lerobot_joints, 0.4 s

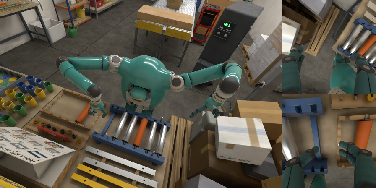R joints 91 76 -71 129 -83 85 -17, 360 -206 122, 0 0 -100, 1 -100 0, 51, tips 0 -35 145, 12 34 147, -12 34 147. L joints 63 133 -28 117 -47 99 -43, 253 418 337, 0 0 -100, 45 -89 0, 126, tips 0 75 145, 12 -74 147, -12 -74 147. Torso joints 468. Base. Camera 789 137 930, -67 -12 -73, -31 94 12
{"right_j1.pos": 90.9, "right_j2.pos": 76.0, "right_j3.pos": -70.6, "right_j4.pos": 129.2, "right_j5.pos": -83.0, "right_j6.pos": 85.2, "right_j7.pos": -17.1, "right_grip.pos": 41, "right_thumb_x.pos": 0.0, "right_thumb_y.pos": -34.6, "right_thumb_z.pos": 145.2, "right_index_x.pos": 11.5, "right_index_y.pos": 33.7, "right_index_z.pos": 146.7, "right_middle_x.pos": -11.5, "right_middle_y.pos": 33.7, "right_middle_z.pos": 146.5, "left_j1.pos": 62.9, "left_j2.pos": 133.1, "left_j3.pos": -28.4, "left_j4.pos": 116.8, "left_j5.pos": -46.9, "left_j6.pos": 99.1, "left_j7.pos": -43.2, "left_grip.pos": 100, "left_thumb_x.pos": 0.0, "left_thumb_y.pos": 75.1, "left_thumb_z.pos": 145.4, "left_index_x.pos": 11.5, "left_index_y.pos": -74.1, "left_index_z.pos": 146.5, "left_middle_x.pos": -11.5, "left_middle_y.pos": -74.1, "left_middle_z.pos": 146.5, "t1.pos": 468.2, "forward.pos": 0.0, "left.pos": 0.0, "turn_left.pos": 0.0}

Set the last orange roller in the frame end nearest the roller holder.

{"right_j1.pos": 82.8, "right_j2.pos": 94.4, "right_j3.pos": -68.7, "right_j4.pos": 125.5, "right_j5.pos": -80.8, "right_j6.pos": 81.7, "right_j7.pos": -39.8, "right_grip.pos": 40, "right_thumb_x.pos": 0.0, "right_thumb_y.pos": -34.3, "right_thumb_z.pos": 145.2, "right_index_x.pos": 11.5, "right_index_y.pos": 33.4, "right_index_z.pos": 146.6, "right_middle_x.pos": -11.5, "right_middle_y.pos": 33.4, "right_middle_z.pos": 146.5, "left_j1.pos": 62.8, "left_j2.pos": 133.1, "left_j3.pos": -28.3, "left_j4.pos": 116.9, "left_j5.pos": -47.0, "left_j6.pos": 99.1, "left_j7.pos": -43.2, "left_grip.pos": 100, "left_thumb_x.pos": 0.0, "left_thumb_y.pos": 75.1, "left_thumb_z.pos": 145.4, "left_index_x.pos": 11.5, "left_index_y.pos": -74.1, "left_index_z.pos": 146.5, "left_middle_x.pos": -11.5, "left_middle_y.pos": -74.1, "left_middle_z.pos": 146.5, "t1.pos": 468.1, "forward.pos": 0.0, "left.pos": -0.1, "turn_left.pos": 0.0}
